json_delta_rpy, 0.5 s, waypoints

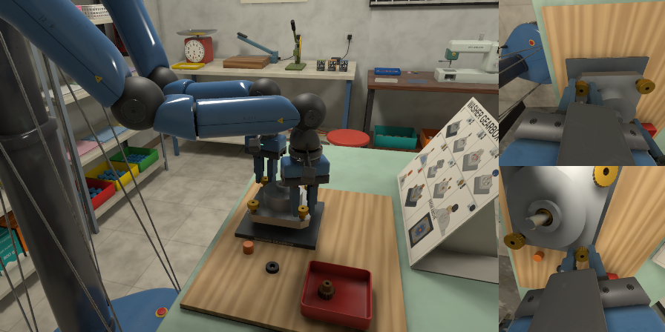R 598 -89 934, 0 0 -100, 97 24 0, 26. L 503 45 934, 0 0 -100, 93 -37 0, 25. Base. Camera 577 -752 1367, -13 89 -44, 99 13 -3

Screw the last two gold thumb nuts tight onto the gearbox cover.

{"right": {"position": {"x": -0.9, "y": -0.2, "z": -0.2}, "rotation": {"roll": 0.0, "pitch": 0.0, "yaw": -64.8}, "grip": 0.00}, "left": {"position": {"x": -0.6, "y": -0.1, "z": -0.1}, "rotation": {"roll": 0.3, "pitch": -0.2, "yaw": -64.6}, "grip": 0.00}, "base": {"forward": 0.0, "left": 0.2, "turn_left": 0.0}}
